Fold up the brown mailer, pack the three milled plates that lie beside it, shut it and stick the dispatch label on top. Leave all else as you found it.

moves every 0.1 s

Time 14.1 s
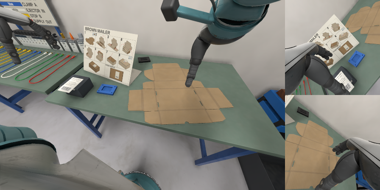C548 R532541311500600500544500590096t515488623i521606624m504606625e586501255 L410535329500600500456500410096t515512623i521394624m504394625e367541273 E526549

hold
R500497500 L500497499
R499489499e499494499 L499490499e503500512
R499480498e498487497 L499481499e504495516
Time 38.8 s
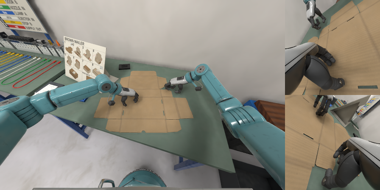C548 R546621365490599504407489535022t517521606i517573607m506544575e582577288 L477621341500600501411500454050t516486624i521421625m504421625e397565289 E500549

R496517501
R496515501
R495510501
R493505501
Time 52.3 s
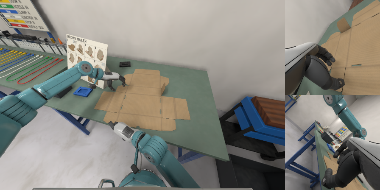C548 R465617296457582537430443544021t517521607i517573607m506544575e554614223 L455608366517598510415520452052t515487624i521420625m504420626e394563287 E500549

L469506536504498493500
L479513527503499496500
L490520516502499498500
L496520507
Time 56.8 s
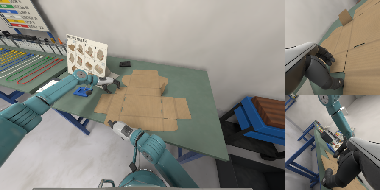C548 R464617297457582538431443545021t517521607i517573607m506544575e552614224 L446619367523597513417526451050t515485624i521420625m504420626e394570284 E500549

L498499483
L501485489t501504501
L507471494499501501500t501503500
L522473488497501505500t500500499
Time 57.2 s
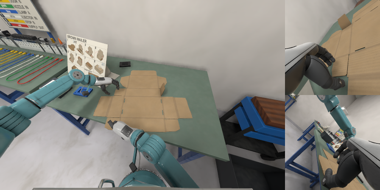C548 R464617297457582538431443545021t517521607i517573607m506544575e553614224 L447613362522597513416525451054t515488625i521420625m504420626e389567281 E500549

L537486477495502508500e499484507
L545495471495503509500t500499500e504487510
L546498470495503510500t500499500
L546499470494502510500
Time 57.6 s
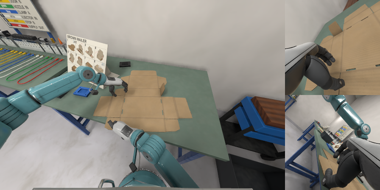C548 R464617297457582538431443545021t517521607i517573607m506544575e552614224 L463610351509599505412510453053t515487624i521420625m504420626e390562285 E500549

L542499473494502509500
L527500483
L510500494499501502500
L500500499
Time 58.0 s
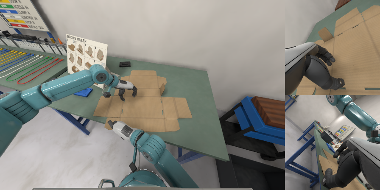C548 R464617297457582538431443545021t517521607i517573607m506544575e552614224 L475609343500600500411500454052t515487624i521420625m504420626e396561290 E500549

hold
hold
R497509501501501500500 L500512500
R494517502 L499523501
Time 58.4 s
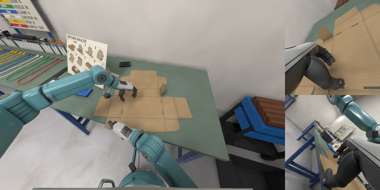C548 R463619297457582539431443545021t517521607i517573607m506544575e552614223 L474613343500600500411500455052t515487624i521420625m504420626e396562289 E500549

R492521502500501500500 L499527501500501500500
R493518503500501500500 L499525501500502500500
R495512506 L500520500
R497505510 L500515500
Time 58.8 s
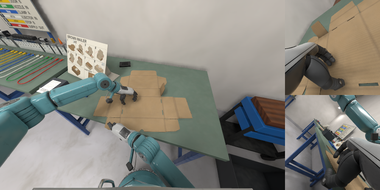C548 R460626300458582539431443545021t517521607i517573607m506544575e551614224 L475621344501600500410501456052t515487624i521420625m504421625e398566289 E500549

R498502512
R499500511 L499511499m500498500
R503492507 Lm500497500
R507484503 Lt499498501
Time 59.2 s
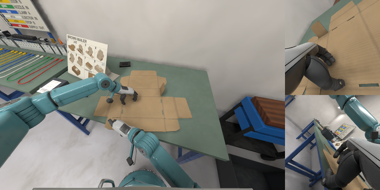C548 R461624303458582539432443545022t517521607i517573607m506544575e550614228 L475621344500600500410500456053t515488624i521420625m504421625e398566289 E500549

R513480503t499500499 Lt499497501i500500501m499497501
R517478504 Lm499497501
R520478507e517500515 L498511499
R519478510500501498500e521499526 Li501501500
